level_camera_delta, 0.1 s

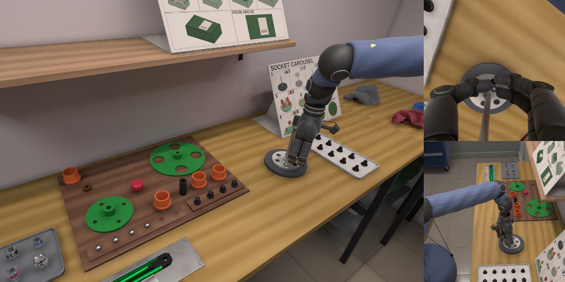R 324 527 702, 0 100 -1, -49 -1 -87, 4, tips 0 -15 159, 15 8 159, -15 14 160. Base. Camera 574, 3 55 83, 100 -6 0

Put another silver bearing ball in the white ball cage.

R500504500500500500496t500503498i500500500m500497499 B500500500
